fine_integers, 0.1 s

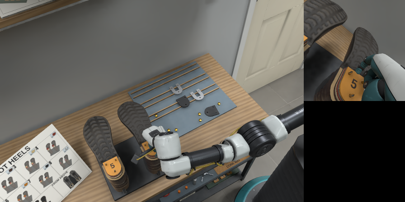R 676 -207 1023, -1 -2 -100, 30 -95 1, 40, tips 14 10 119, 15 86 120, 6 45 62, -10 43 56, -22 42 51. Base. Camera 689 263 1956, -4 -59 -81, -98 17 -7
67611,-20724,102319,30902,4742,-143,4044,1396,1017,11941,1533,8582,12021,641,4542,6240,-1022,4278,5580,-2196,4193,5105,0,0,0

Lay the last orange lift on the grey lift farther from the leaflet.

67614,-20762,102316,30902,4739,-134,2500,1397,1624,11878,1581,7661,11967,644,4544,6232,-1054,4215,5603,-2158,4194,5119,8,1,-1
